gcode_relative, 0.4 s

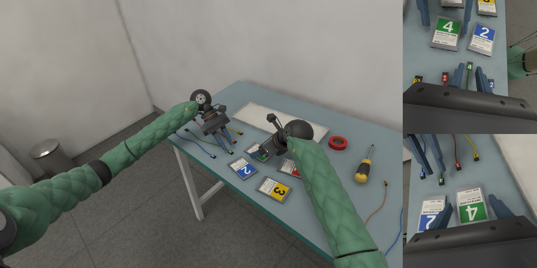R 831 295 27, -3 68 -73, 100 4 0, 84. L 754 402 35, -1 -66 -75, -100 1 0, 27. Camera 332 -143 671, 39 67 -63, 78 -60 -16

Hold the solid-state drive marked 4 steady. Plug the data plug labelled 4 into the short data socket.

T1 G91 G1 X-0.6 Y2.5 Z-12.0
T2 G91 G1 X-1.2 Y-11.4 Z-16.9
